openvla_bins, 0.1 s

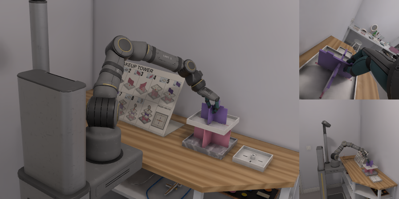R 273 45 1495, 16 82 54, 76 25 -60, 0, tips 11 32 104, 17 42 105, 4 44 106. Base. Camera 736, 6 -93 -36

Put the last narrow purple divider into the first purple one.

128 129 128 128 128 128 0 128 128 128 128 128 128 128 128 128 128 128 128
